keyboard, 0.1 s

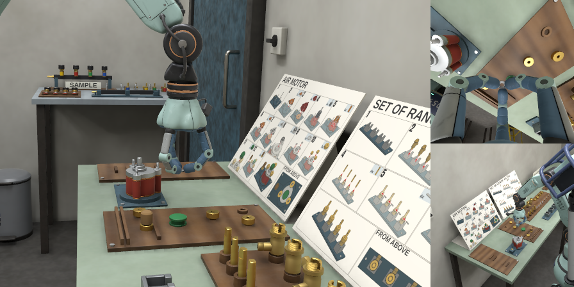R -57 277 976, 1 100 0, 50 0 -87, 11, tips 0 -14 133, 11 7 132, -11 7 132. Base. Camera 364, 1 22 98, 100 -4 0

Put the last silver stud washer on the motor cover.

> a21 w14 q5 x11
